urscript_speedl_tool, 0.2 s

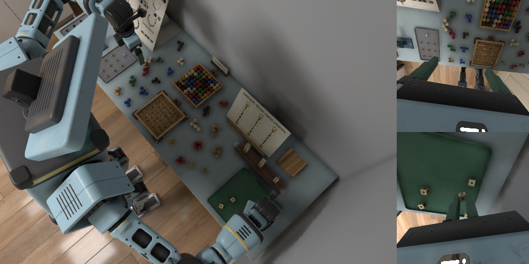R 183 1246 94, 0 100 -1, 91 -1 -42, 15. L -277 1018 684, 0 100 0, 58 0 -82, 110. Base. Camera 1310, -3 94 33, 100 3 0

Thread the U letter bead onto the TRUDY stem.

speedl(in_tool([0.169, 0.017, -0.170, 0.03, 0.01, 0.49]), a=5) # right
rq_move(255) # right
speedl(in_tool([0.000, 0.000, 0.000, 0.00, 0.00, 0.00]), a=5) # left
rq_move(0) # left
set_base([0.000, 0.000, 0.00])
